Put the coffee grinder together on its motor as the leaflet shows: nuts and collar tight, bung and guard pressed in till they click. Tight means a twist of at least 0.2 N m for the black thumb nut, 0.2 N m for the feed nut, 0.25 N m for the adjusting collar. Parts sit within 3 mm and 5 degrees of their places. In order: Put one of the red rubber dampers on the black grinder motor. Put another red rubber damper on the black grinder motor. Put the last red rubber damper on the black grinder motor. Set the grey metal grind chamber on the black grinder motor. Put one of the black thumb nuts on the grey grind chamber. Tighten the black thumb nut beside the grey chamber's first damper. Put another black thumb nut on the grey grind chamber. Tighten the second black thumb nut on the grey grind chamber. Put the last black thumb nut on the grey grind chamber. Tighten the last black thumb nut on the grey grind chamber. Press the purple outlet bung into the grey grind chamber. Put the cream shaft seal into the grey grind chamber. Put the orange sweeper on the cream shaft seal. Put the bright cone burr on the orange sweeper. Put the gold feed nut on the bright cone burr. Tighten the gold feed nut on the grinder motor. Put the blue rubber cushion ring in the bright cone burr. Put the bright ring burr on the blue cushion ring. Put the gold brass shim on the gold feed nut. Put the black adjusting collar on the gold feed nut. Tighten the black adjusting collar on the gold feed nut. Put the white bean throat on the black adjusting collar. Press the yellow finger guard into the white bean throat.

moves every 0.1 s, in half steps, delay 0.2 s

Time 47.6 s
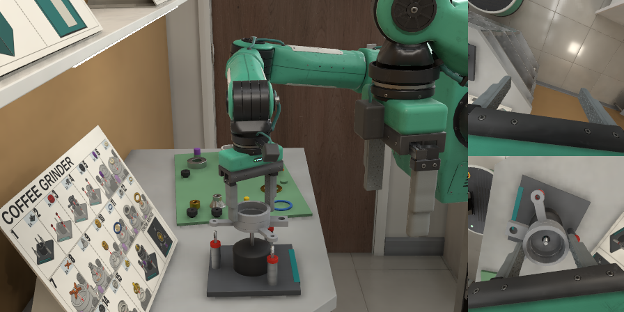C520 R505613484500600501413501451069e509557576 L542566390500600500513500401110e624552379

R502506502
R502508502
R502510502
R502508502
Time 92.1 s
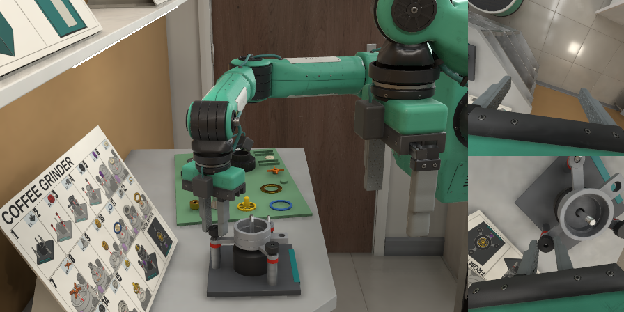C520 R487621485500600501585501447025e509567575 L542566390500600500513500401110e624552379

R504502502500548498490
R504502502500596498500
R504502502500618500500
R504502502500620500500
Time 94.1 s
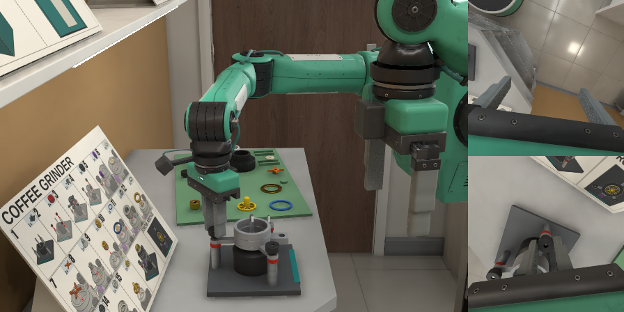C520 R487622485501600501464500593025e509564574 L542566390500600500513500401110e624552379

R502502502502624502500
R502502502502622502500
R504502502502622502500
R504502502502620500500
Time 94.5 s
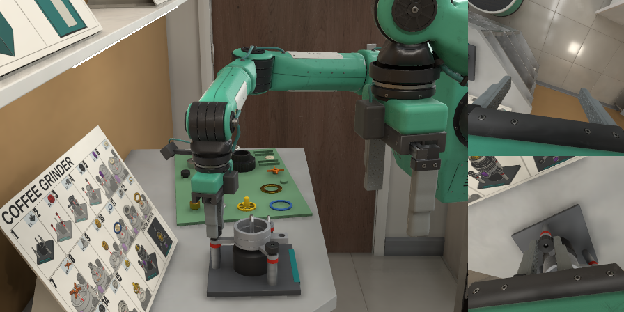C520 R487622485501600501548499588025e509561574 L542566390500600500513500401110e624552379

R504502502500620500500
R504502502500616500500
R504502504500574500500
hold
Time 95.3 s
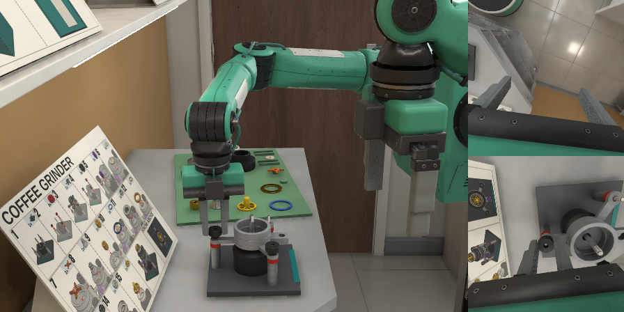C520 R487622485501600501600499510025e510559574 L542566390500600500513500401110e624552379

R502500504500376498500
R500496504500378498500
R502496500500376500500
R502498500498376500500
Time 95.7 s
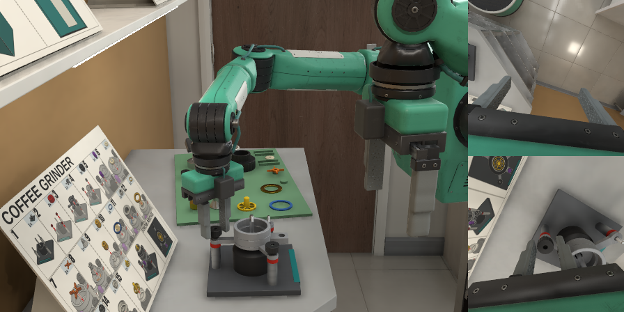C520 R487622485501600501564498577033e509561574 L542566390500600500513500401110e624552379

R502498502500376500500
R502498504500376500500
R502498502500376498500
R502498502500378498500
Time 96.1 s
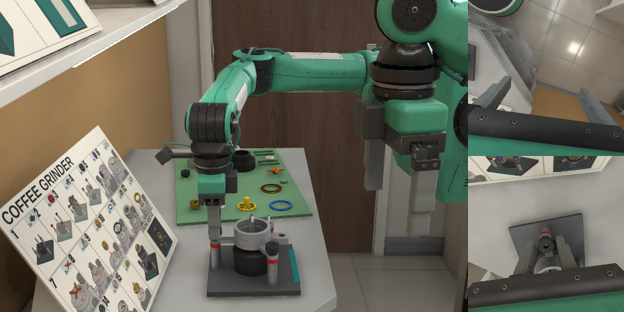C520 R487622485501600501480499598033e509563574 L542566390500600500513500401110e624552379

R502498502498378500500
R502498502498378500500
R502498504500376498500
R502498502500374498500
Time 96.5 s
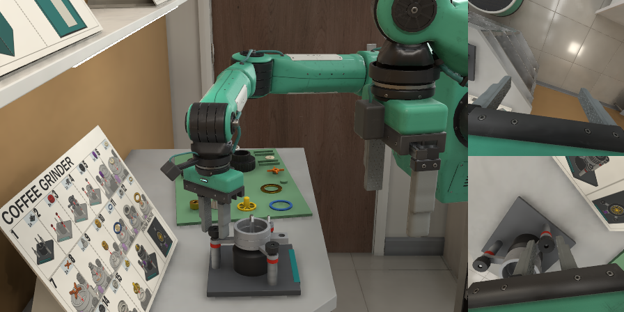C520 R487622485501600501412500547033e509564574 L542566390500600500513500401110e624552379

R502498502498376498500
R502498502498378500500
R502498504500378500500
R502498502500376500500
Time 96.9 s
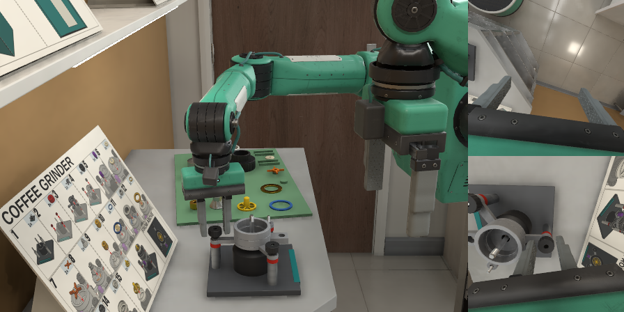C520 R487622485501600501408501461033e509565575 L542566390500600500513500401110e624552379

R502498502500376498500
R502498502500376498500
R502498502500376500500
R504498502498376500500
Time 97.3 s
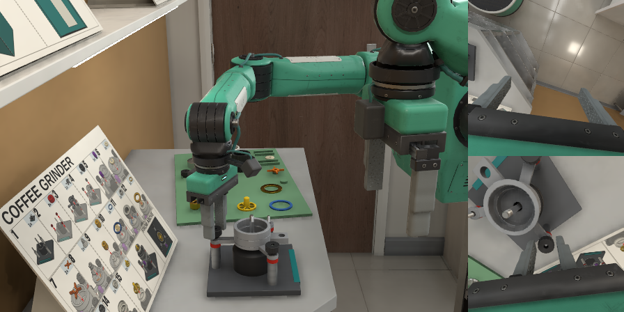C520 R487622485501600501473502404033e509566574 L542566390500600500513500401110e624552379

R504498502500376498500
R502498502500394500467
R502498502500476500500
R502498502500564500500
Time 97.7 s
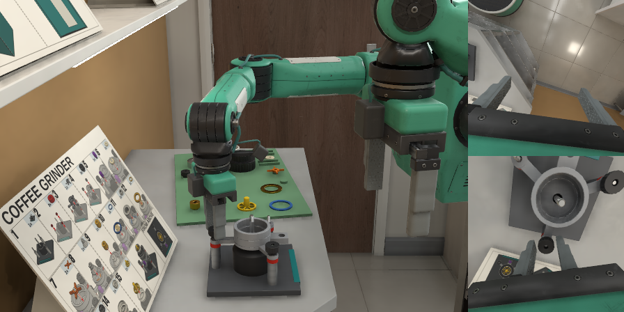C520 R487622485501600501554501416025e509567574 L542566390500600500513500401110e624552379

R502498502500614500500
R502498502500624502500
R502498502500624502500
R502498502500624502500
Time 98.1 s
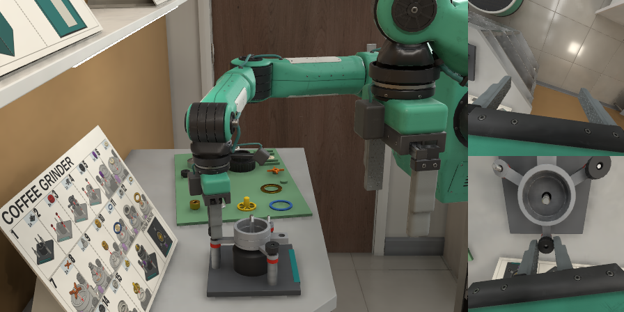C520 R487622485501600501494501400024e509567574 L542566390500600500513500401110e624552379

R502498502500622502500
R502498504500622502500
R502498504502624502500
R502498504502624500500
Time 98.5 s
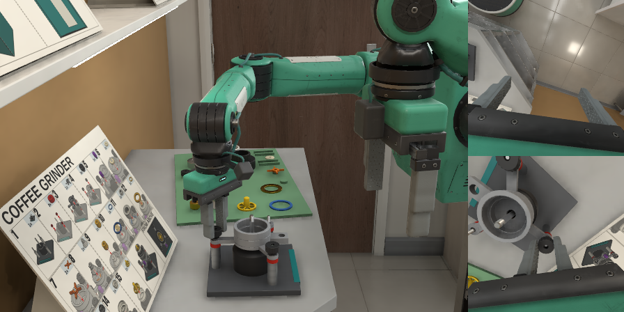C520 R487622484501600501419501442024e509566575 L542566390500600500513500401110e624552379

R502498504500624502500
R504498504500622502500
R504498504500626502500
R504498504500626502500
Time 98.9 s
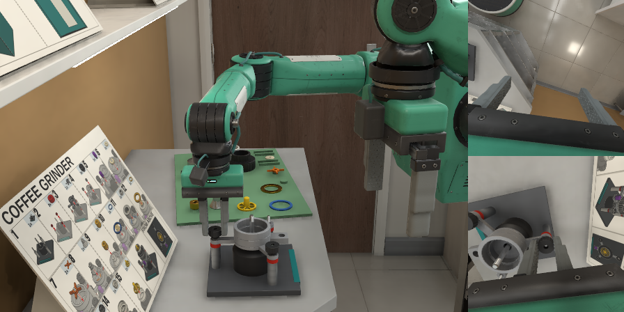C520 R487622484501600501403501526024e509565574 L542566390500600500513500401110e625552379

R504498504502624502500
R504498504502622500500
R504498504502624500500
R504498504502624502500
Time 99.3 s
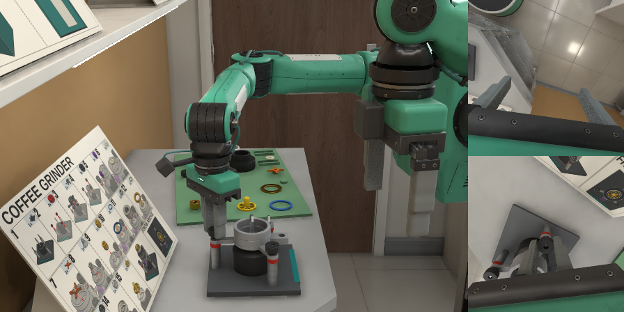C520 R487622485501600501459500591024e509564575 L542566390500600500513500401110e624552379

R504500502502624502500
R504500502502624500500
R504500502500624500500
R504500502500624500500
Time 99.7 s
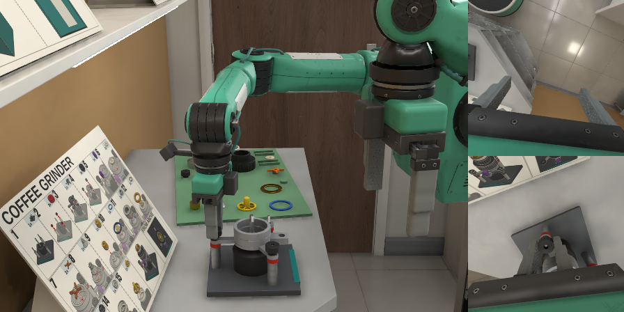C520 R487622485500600501545499589024e509562574 L542566390500600500513500401110e624552379

R504500502502624500500
R504500502502616500500e505488488
R504500502500574500500
R504500502500530500500
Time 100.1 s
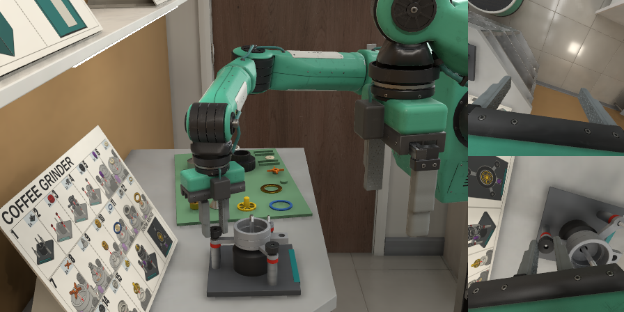C520 R487622485501600501597499522024e510560574 L542566390500600500513500401110e624552379

hold
hold
R502498502500500500500
hold
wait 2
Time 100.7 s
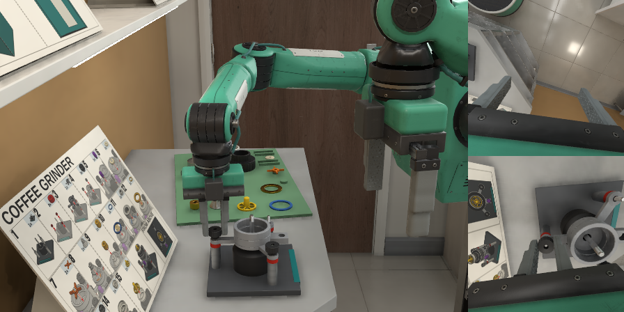C520 R487622485501600501600499509024e510559574 L542566390500600500513500401110e625552379

R502498502500448500514
R504498502500400500508
R504500502500378498500
R502498502500376498500
R502498502498376498500
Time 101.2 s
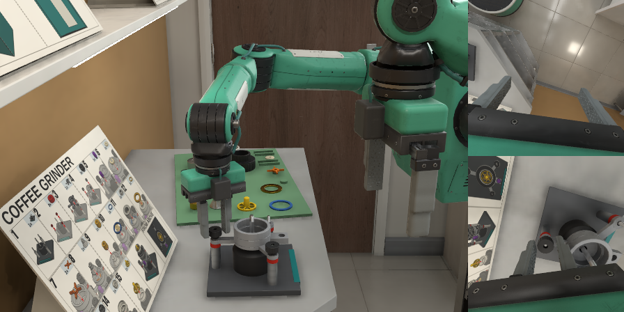C520 R487622485501600501579498561032e510561574 L542566390500600500513500401110e625552379

R502498502498376500500
R502498502500376500500
R502498502500376500500
R502498502500374498500
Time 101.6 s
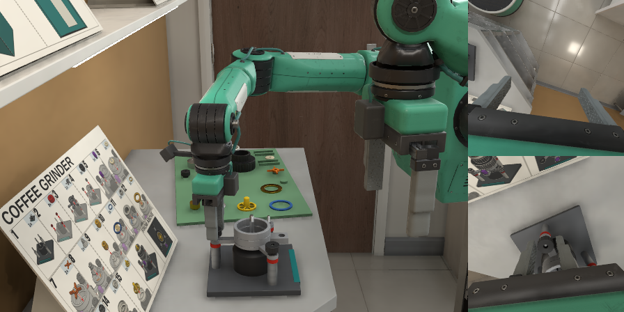C520 R487622485501600501503499600032e509563574 L542566390500600500513500401110e624552379

R502498504498376498500
R502498502498378500500
R502498502498378500500
R502498502500376500500
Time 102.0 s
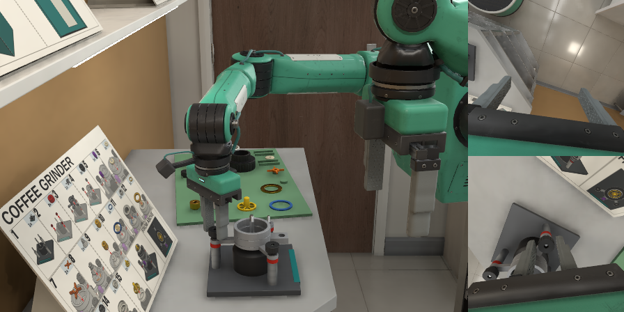C520 R487622485501600501424500565032e509564574 L542566390500600500513500401110e624552379

R502498502500376500500
R502498502500376498500
R502498502500376498500
R502498502500376498500
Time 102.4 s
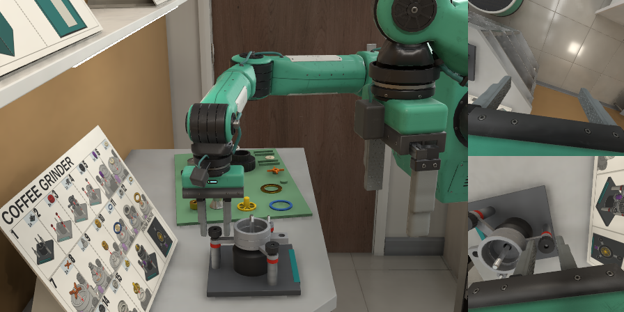C520 R487622485501600501402501482032e509565574 L542566390500600500513500401110e624552379

R502498502498376500500
R502498502498376500500
R502498504500376500500
R502496504500376498500
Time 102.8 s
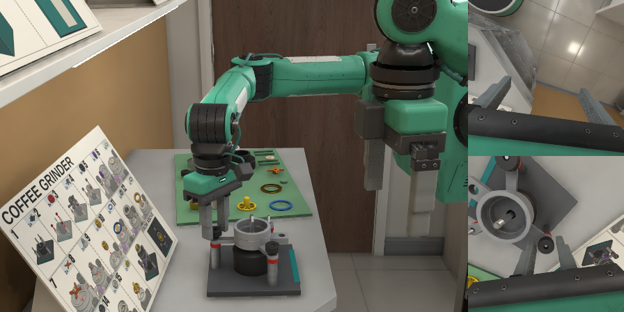C520 R487622485501600501452501412032e509566575 L542566390500600500513500401110e624552379

R502496502500376498500
R502498502500376500500
R502498502500394500468
R502498502500476500500
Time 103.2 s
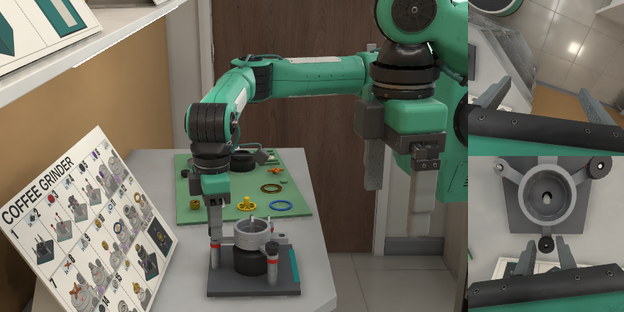C520 R487622485501600501538501408032e509567575 L542566390500600500513500401110e624552379

R502498502500564500500
R502498502500614502500
R502500502500624502500
R502500502500622502500
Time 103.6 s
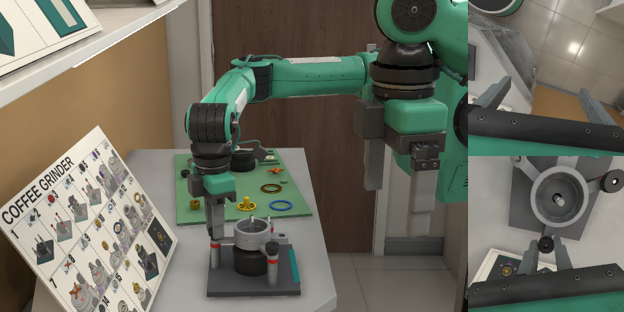C520 R487622485501600501516501401024e509567574 L542566390500600500513500401110e624552379

R502500502500622502500
R502500502500624502500
R502500502500624502500
R502500504500622502500
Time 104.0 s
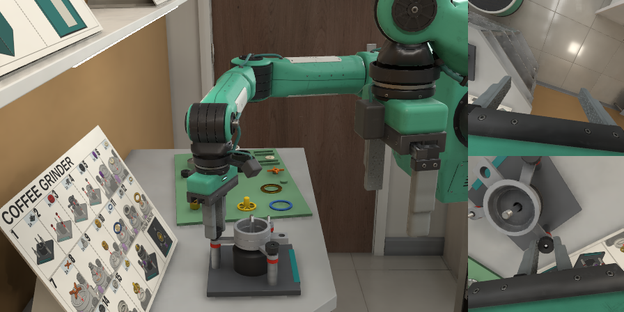C520 R487622485501600501433501425024e509566574 L542566390500600500513500401110e624552379

R502500504500622502500
R502500504500624502500
R504500504502624502500
R504500504502624502500
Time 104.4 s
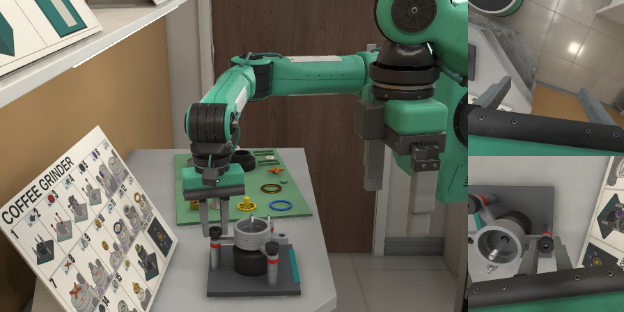C520 R487622484501600501400501505024e509565575 L542566390500600500513500401110e624552379

R504500504502622502500
R504500504500624502500
R504500504502624502500
R504500502502624502500
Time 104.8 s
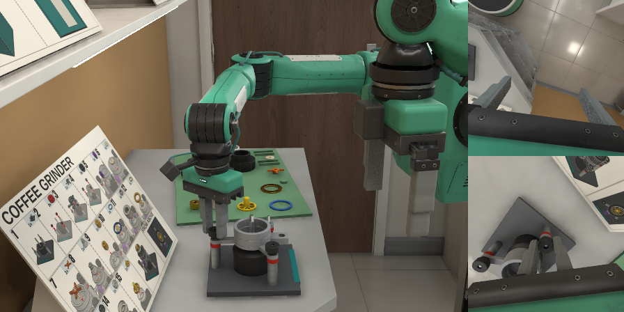C520 R487622485501600501440500580024e509564575 L542566390500600500513500401110e624552379

R504500502502626500500
R504500502502624500500
R504500502502624500500
R504500502502624500500
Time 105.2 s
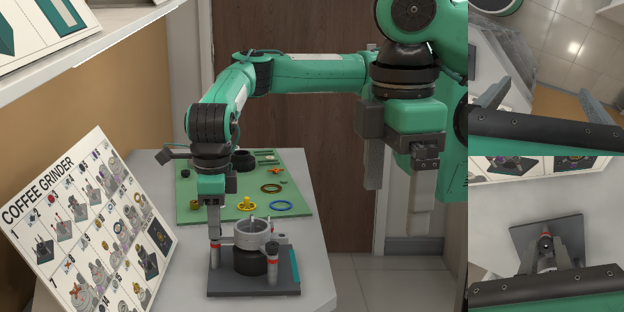C520 R487622485501600501525499597024e509563574 L542566390500600500513500401110e624552379

R504500502502624500500
R504500502502622500500
R504500502502614500500
R504500502502574500500
